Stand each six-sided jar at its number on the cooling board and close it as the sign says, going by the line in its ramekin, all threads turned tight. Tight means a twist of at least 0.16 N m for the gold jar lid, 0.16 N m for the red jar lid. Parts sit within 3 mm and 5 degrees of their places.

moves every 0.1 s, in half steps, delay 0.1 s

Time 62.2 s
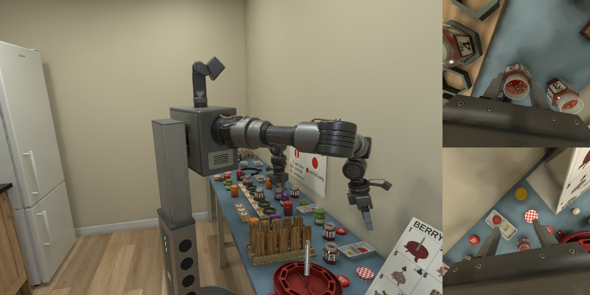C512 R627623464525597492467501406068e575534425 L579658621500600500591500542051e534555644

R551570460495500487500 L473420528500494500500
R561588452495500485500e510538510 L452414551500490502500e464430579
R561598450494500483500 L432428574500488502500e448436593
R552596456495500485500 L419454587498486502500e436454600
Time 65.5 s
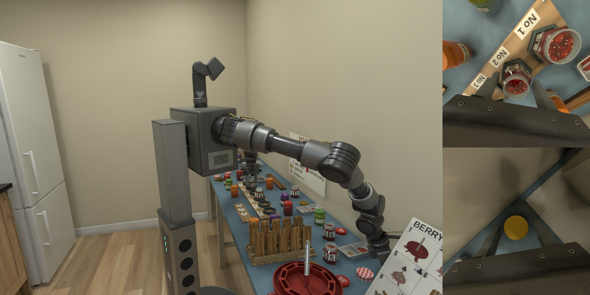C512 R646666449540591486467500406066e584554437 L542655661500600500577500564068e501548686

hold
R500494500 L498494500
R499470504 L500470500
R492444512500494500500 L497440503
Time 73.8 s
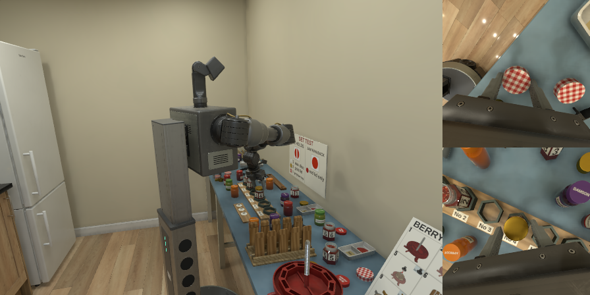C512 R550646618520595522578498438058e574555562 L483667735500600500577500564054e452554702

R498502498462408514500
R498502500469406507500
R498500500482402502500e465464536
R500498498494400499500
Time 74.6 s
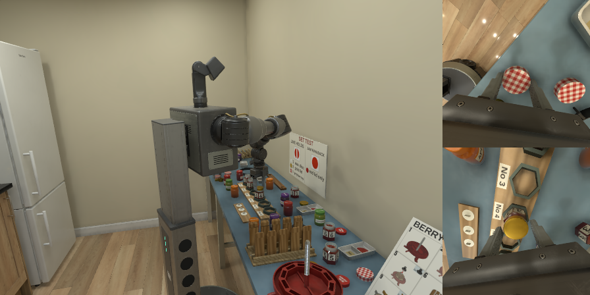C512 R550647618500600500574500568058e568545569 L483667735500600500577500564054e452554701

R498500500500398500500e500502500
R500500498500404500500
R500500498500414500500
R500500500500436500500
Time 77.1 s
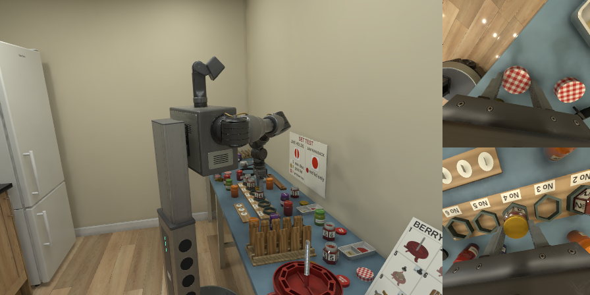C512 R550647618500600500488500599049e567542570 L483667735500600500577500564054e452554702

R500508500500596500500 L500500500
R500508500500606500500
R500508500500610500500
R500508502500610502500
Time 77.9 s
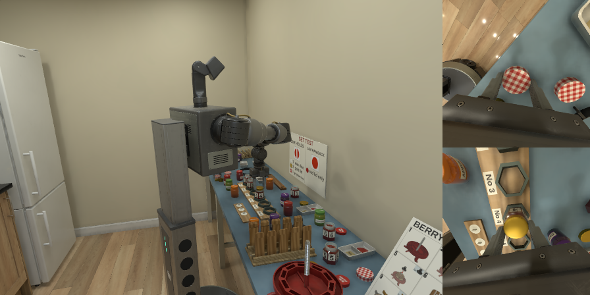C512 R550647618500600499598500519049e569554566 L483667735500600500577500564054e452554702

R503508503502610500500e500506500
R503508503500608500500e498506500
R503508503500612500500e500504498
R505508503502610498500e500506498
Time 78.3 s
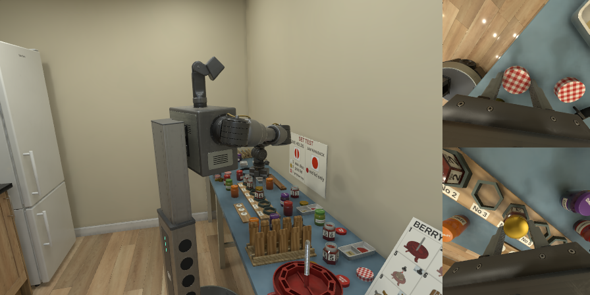C512 R549647618500600499582500443049e570557566 L483667735500600500577500564054e452554702

R505508503502610498500e500504498
R504508501502610500500e502504500
R504508501500610500500e502504498
R506508501500610500500e500504500
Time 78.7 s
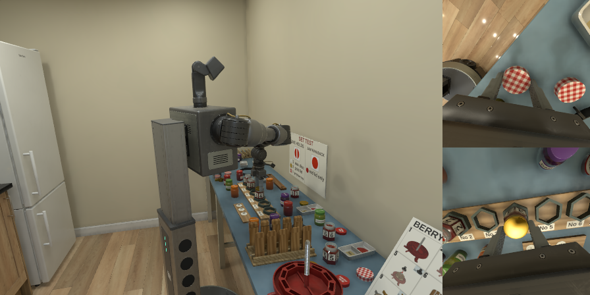C512 R549647618500600500516500401049e570557566 L483667735500600500577500564054e452554702

R506508501500610498500e499506496
R506508499500610498500e500504498
R506508499500606498500e500504498
R506508499500582498500e498498502
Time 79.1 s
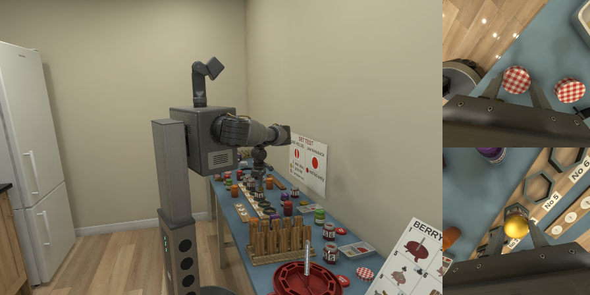C512 R549647618500600500434500425049e570557566 L483667735500600500577500564054e452554702

R506508499500542500500e500496502
hold
hold
R503508497500502498519
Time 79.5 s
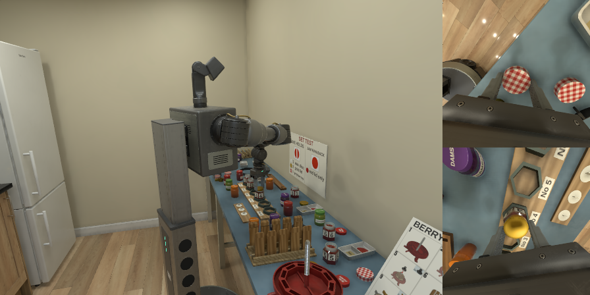C512 R549647618499600500422500438049e570556566 L483667735500600500577500564054e452554702

hold
hold
hold
R500494498 L500494498
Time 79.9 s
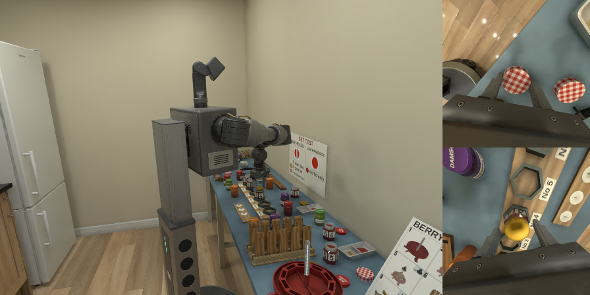C512 R550648618500600500421500438068e569557566 L484667735500600500577500564054e452554702

R502470498 L501472496
R506444490e521450491 L506444489500498500500
R523432462e544416474 L521424465500492500500
R542432430500502500500e565404449 L537418435500488500500
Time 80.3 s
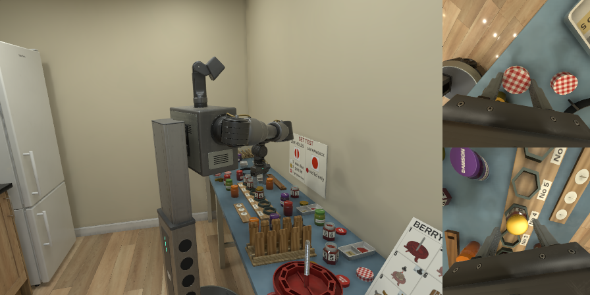C512 R552639615501600500421500438068e574547564 L485657732500600500575500566054e447547703

R557448404500504502500 L550426411500484500500
R565468392500504502500e580454407 L558440399498482502500
R568486389 L562456397498480502500
R569494391498502500500 L563466394498480500500
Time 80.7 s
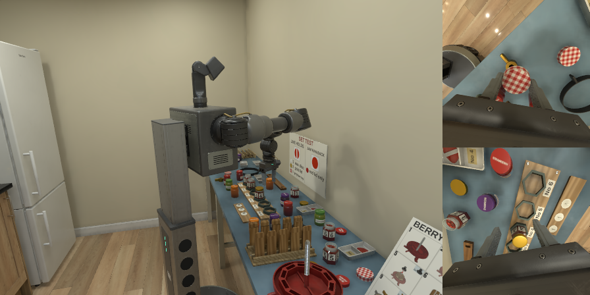C512 R563631597500600501420501440068e587537551 L495645715500600501568500574054e445542703

R567502392498504500500 L563474392498478500500
R565502392 L563478392498478500500
R564504390498502500500e541490389 L562482390500480500500e572498495
R568504389500502500500e534490384 L564484388500480500500e584494492
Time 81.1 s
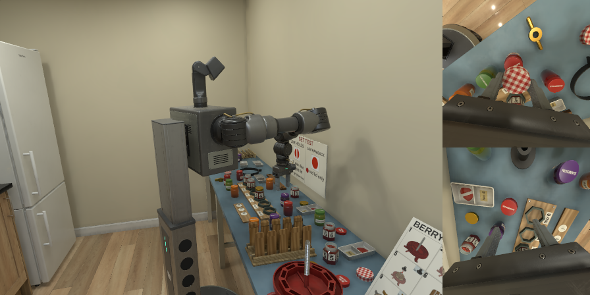C512 R577631574500600500419500441068e599535527 L508639692500600500555500584054e454541703

R567504392500504500500e524494384 L562484390498478500500
R565504394e519504377 L563486392498478500500
R565506392498502500500 L562488390500478500500
R565510392498504500500 L562488388500478500500
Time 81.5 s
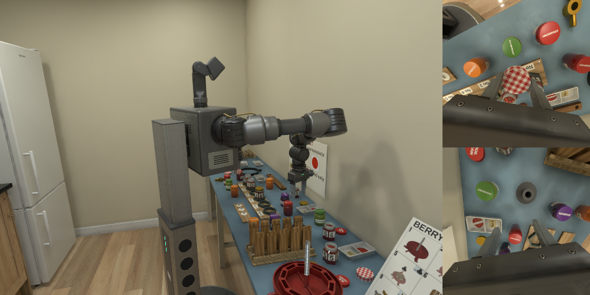C512 R591632550500600500418500443068e605534502 L521636669500600500542500591054e473541699

R565514392500504500500 L562490388498478500500e612490451
R565518394 L562492390498478500500e614480441
R562524397500502500500 L564494390500478500500
R556528408 L563498392500480498500
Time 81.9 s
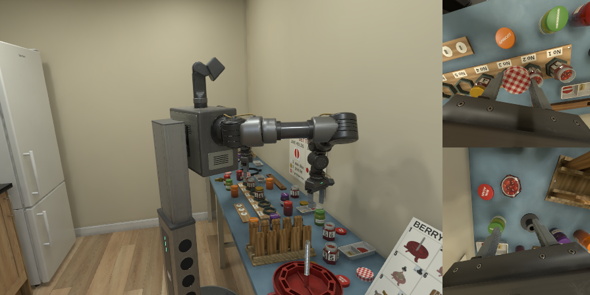C512 R605635527500600500417500445068e603536477 L534634645499600500526500596054e498539689

R542538430500502500500 L558506398500480498500
R529544453 L555514404500482500500
R514540479500502498500 L545526423500484500500
R505530493e501510506 L531534444500488498500e540526450
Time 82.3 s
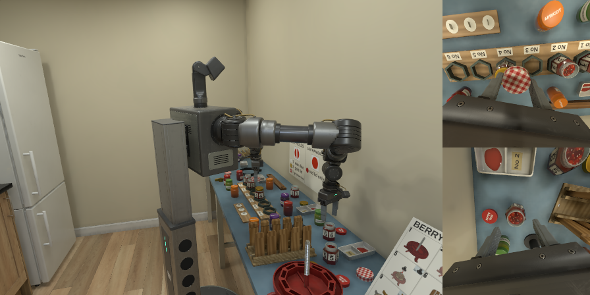C512 R613644514499600500416500446068e600540464 L547636623499600500513500599054e517542673

R500514500e501502506 L515532474
R498502502 L505528493
L498516500
L498506500
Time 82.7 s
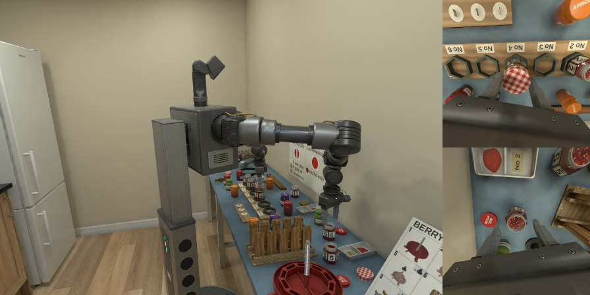C512 R613646514500600500416500446068e600542465 L550643618500600500509500600054e523548665

hold
hold
R500500500
hold
L500500502
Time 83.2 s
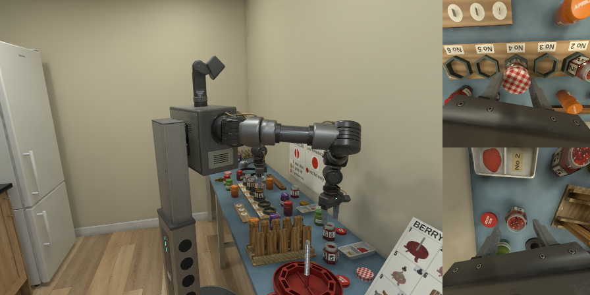C512 R613646513500600500416500446068e600542465 L550643618500600500509500600054e523548665

R500500502
hold
hold
hold
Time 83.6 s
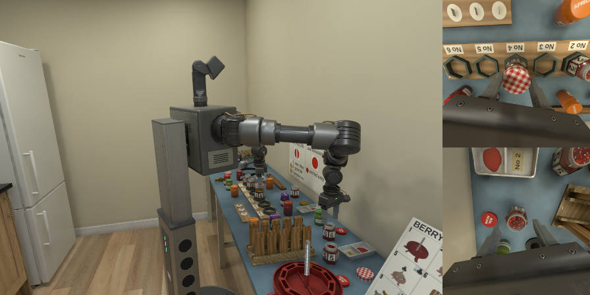C512 R613646514500600500416500446068e600542465 L550643618500600500509500600054e522548665

R498518500 L500512500
R498538500500498500500 L500526500
R498550500 L500530500
R500546502 L502522500
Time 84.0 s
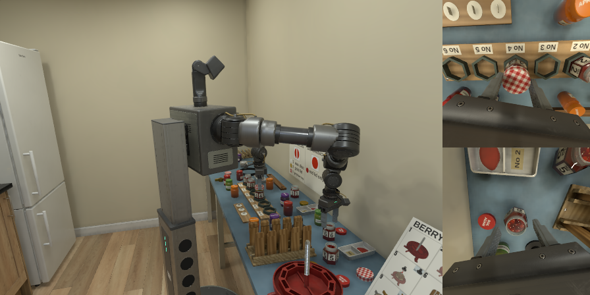C512 R613652514500600500416500446068e600544466 L550646618500600500509500600054e522550665

R500536500 L500512500
R500524500 L498504500500500500500
R500512500
hold
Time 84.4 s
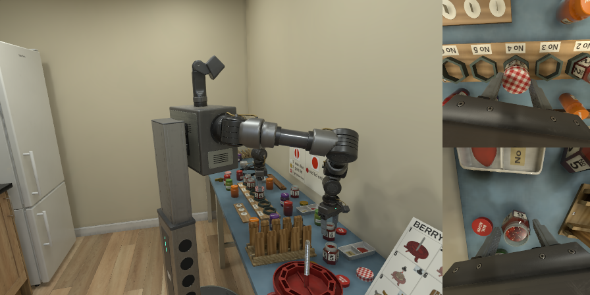C512 R613659514500600500416500446068e601549468 L550648618500600500509500600054e522552664

hold
R500500500500500500473 L500504500500500500514
hold
hold
hold
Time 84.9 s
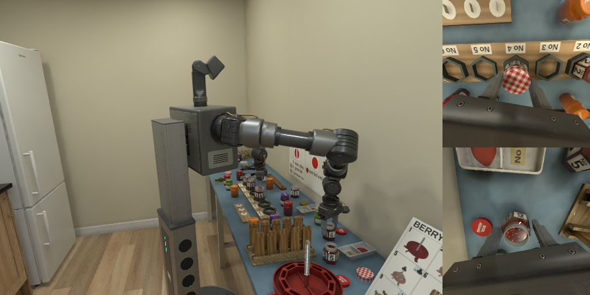C512 R613659514500600500416500446058e600550468 L550648618500600500509500600061e522552664

R500498502
hold
R498494500 L498494500
R497470503500498500500 L498474500
R492440510500496500500 L494450499500504500500
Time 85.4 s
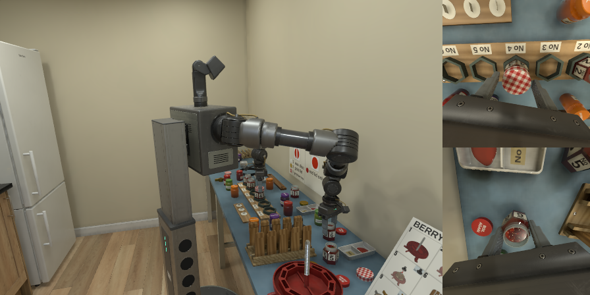C512 R613659514500600500416500446051e600550468 L550648618500600500509500600068e522552664

R474416530500484500500e508448507 L474428493500524500500e499444513
R452410551500472500500e512444526 L450422488500548500500e502416508
R432428572498460500500e516458554 L432442486500562502500e501426504
R419450587498452500500e517474580 L425466483498568502500e497458503
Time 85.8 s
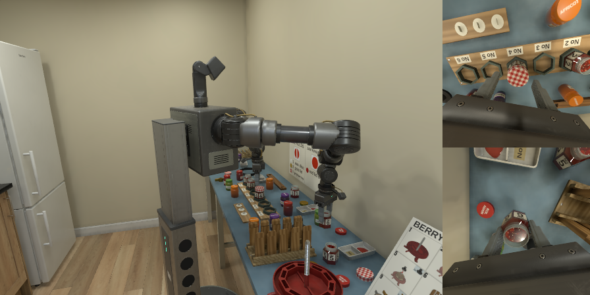C512 R607644520500600500423500436051e602540469 L545635616501600500526500596068e522540666

R412474595500448500500e516488601 L433486484498562502500
R415488598500448500500e512498612 L448494489500552500500
R412498597500448502500e504504624 L463500492500536500500
R412502595500448502500e497506628 L476500495500522500500
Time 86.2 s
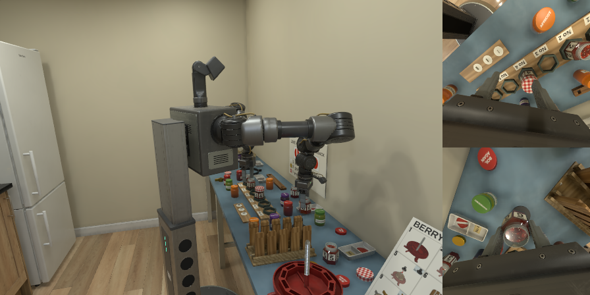C512 R590637539501600500451500413051e605537489 L531630613500600500566500575068e522534667

R410506597500448500500e486512632 L487500497500512502500
R410510597500448500500e474518635
R415518592500450502500e465522624
R424524582500456502500e462524608
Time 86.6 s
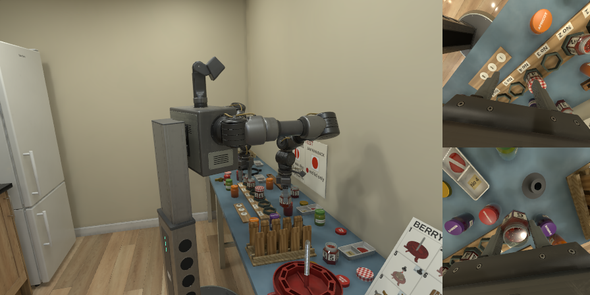C512 R571638560500600500487500401051e602539518 L528630613500600500574500568068e522534666

R442532562502466500500e463532584
R458538544502474500500e470532560
R478534523502486500500
R491528508
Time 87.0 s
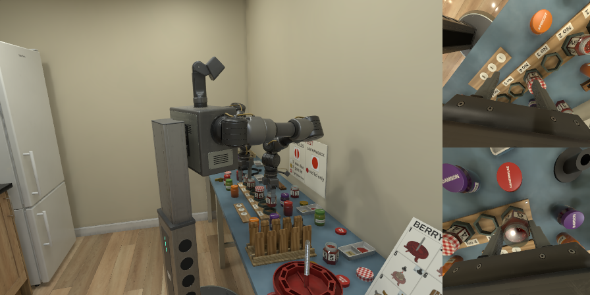C512 R558645574500600500515500401051e595546537 L528630613500600500573500568068e522534666

R498516500
R500504500500500500500
hold
R500498500
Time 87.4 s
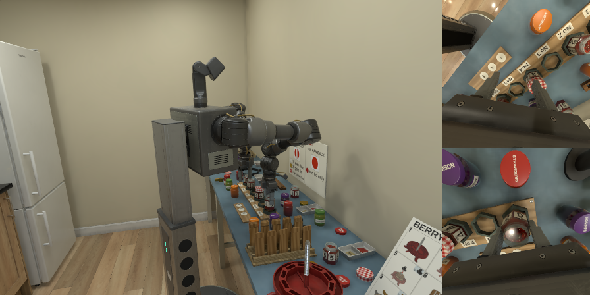C512 R557649575500600500517500401051e594549538 L528630613500600500573500568068e522534666

hold
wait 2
R498512498
R496524501
R498528500
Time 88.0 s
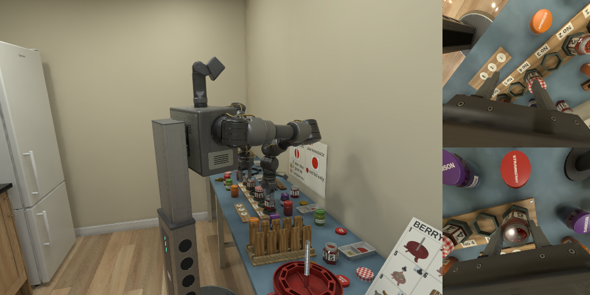C512 R557650575500600500517500401051e593550538 L528630613500600500573500568068e522534666

R500520500
R500512500
hold
hold
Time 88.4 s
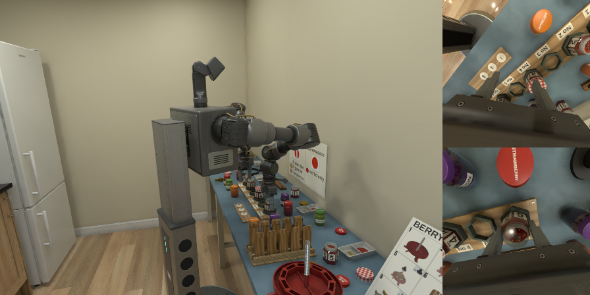C512 R557655575500600500517500401051e593554538 L528630613500600500573500568068e522534666

R500502500500500500517 L500500500500500500460
L500500500500500500460
L500500500500500500460
L500500500500500500460
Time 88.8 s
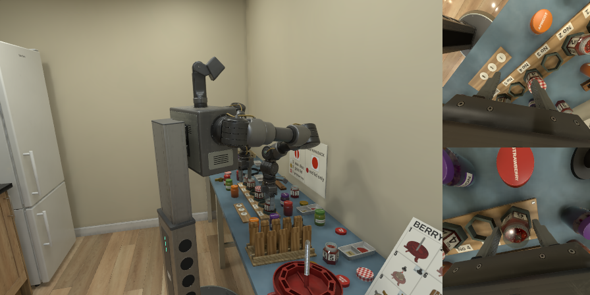C512 R557655575500600500517500401068e593554538 L528630613500600500573500568050e522535666

L500500500500500500466
hold
hold
hold
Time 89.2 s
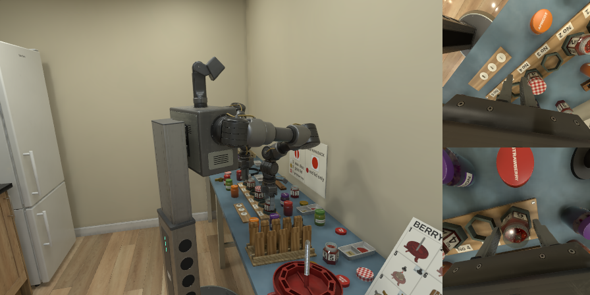C512 R557655575500600500517500401068e593554538 L528630613500600500573500568016e522535666

R500482500
R500452500
R509422492500498500500 L498502490500514500500
R526402478500494500500 L495510475500542500500
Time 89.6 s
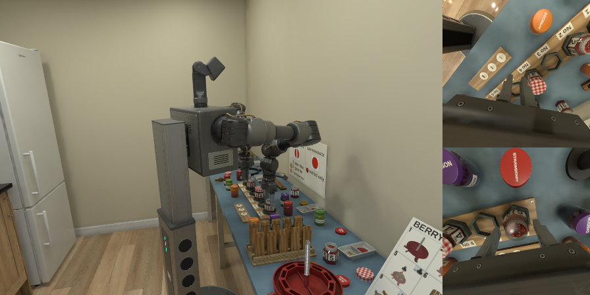C512 R557649575500600500517500401068e593550538 L528630613500600500574500567016e522535666

R550404458500488498500 L493516457500568500500
R572428435500482498500e536424412 L493522448500582500500
R586450416502478498500 L494524444500588500500
R588468405502476498500 L494526444500590498500
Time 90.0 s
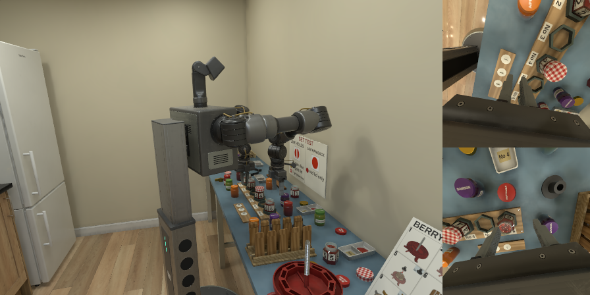C512 R569631565502600501527500404068e600534526 L526634604499600500597501522016e527538659

R580480399502476498500 L492528444500590498500e531524442
R573486392501474496500 L491528447500592500500
R563492384501472496500e501490354 L489530447500592500500
R551496378501470496500e489490355 L491532447500592500500
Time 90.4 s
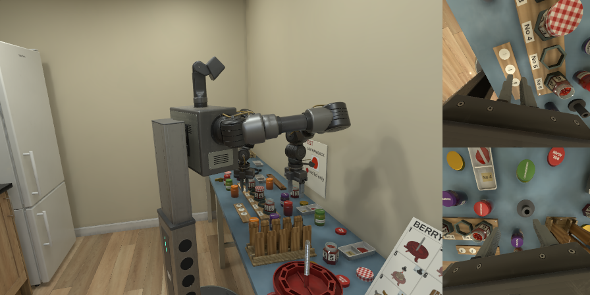C512 R585627543504600503545501411068e605528496 L525640592500600500590500456016e534544647

R537500375501470496500 L493536446500590500500
R524500372501470496500 L490544445498590500500
R509502371502472498500 L491550451498582500500
R496502370503472497500e426532338 L494554462500566500500
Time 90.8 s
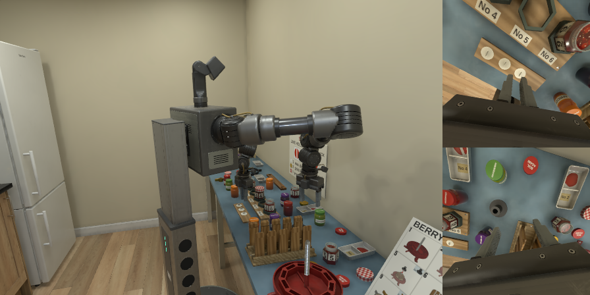C512 R592627516506600505563500422068e600528464 L523649581499600500545500411016e537552634

R482502371503472495500e405540336 L497550476500542498500
R471502373503472495500e390534350 L497538488500518498500
R459500376502474498500 L498524498e492528502
R450500380502474498500 L498510502
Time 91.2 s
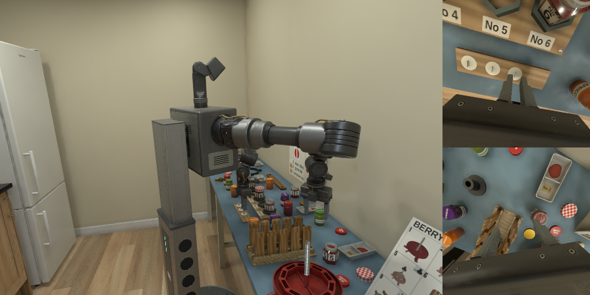C512 R588627488507599509577500437068e580535430 L522658576500600500520500402016e538560628

R449522396502478498500 L498504502500500500500
R455556416502484500500 L500498500
R472588445500490500500e456506477
R488608474e521492510
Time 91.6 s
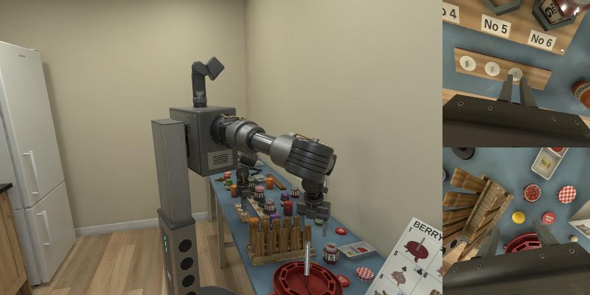C512 R578635468506599512585501448068e552543409 L522659576500600500520500402016e537562628

R499608494e555498529
R502594502e556512533 L501502504
R500568502e543516530
R498546500e527514521
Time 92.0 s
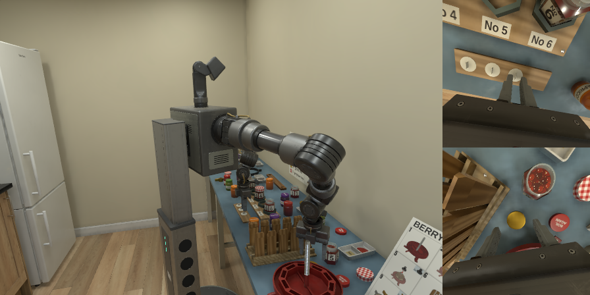C512 R578656466506599511586500449068e560543414 L522659576500600500520500402016e537562628

R498526502e512510510
hold
hold
hold
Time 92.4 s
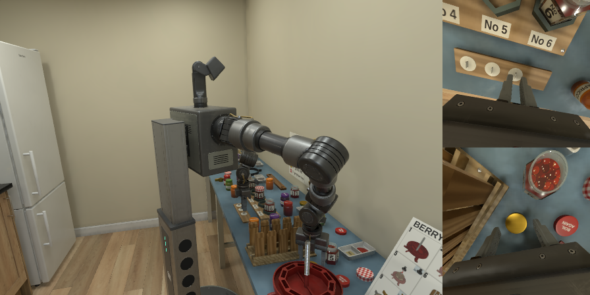C512 R577661466506599511586500449068e564546416 L522659576500600500520500402016e537562628

hold
hold
R498494502511498494500 L500512502
R499490504520498489500 L498524502
R500494502516500490500 L498524502
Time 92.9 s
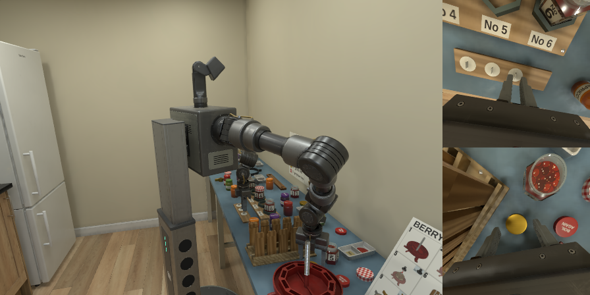C512 R577661467508599514586500450068e562545415 L522660576500600500520500402016e537563628

R500504502 L498516500
L500508502
hold
hold
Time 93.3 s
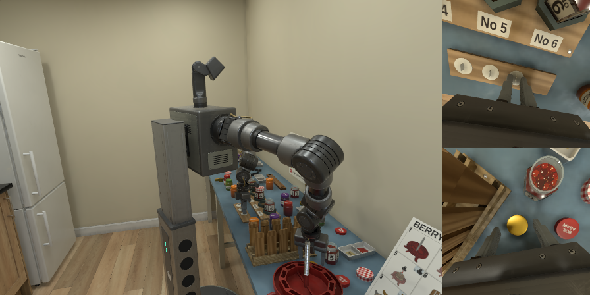C512 R577661467512597521586500450068e559544413 L522664577500600500520500402016e536566629

R498500498
hold
hold
L500500500498500500484
